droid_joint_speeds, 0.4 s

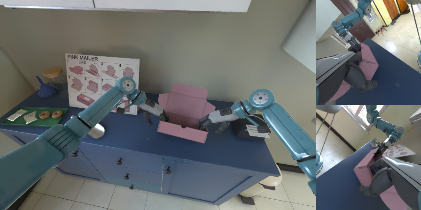R joints 53 29 -37 75 85 -83 -65, 524 -152 880, 0 12 -99, -1 99 12, 41, tips 15 21 124, 21 77 126, 4 76 126. L joints 54 21 -39 76 78 -81 -59, 522 88 878, -1 -10 -99, 0 99 -10, 38, tips 15 -22 124, 21 -75 125, 4 -75 126. Torso joints 302. Base. Head 10 44. Camera 151 15 1361, 71 13 -69, 18 -98 0

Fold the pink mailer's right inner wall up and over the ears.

[-0.06, 0.02, 0.00, 0.08, -0.01, 0.03, 0.03, 0.76, 0.000, 0.000, 0.000, 0.001, -0.007, 0.000, 0.000, -0.008, 0.000, -0.12, 0.04, -0.01, 0.07, -0.02, 0.06, -0.03, 0.75, 0.000, 0.000, 0.000, 0.000, 0.003, 0.000, 0.002, 0.003, -0.001, 0.000, 0.000, 0.000, 0.000, 0.00, 0.00]
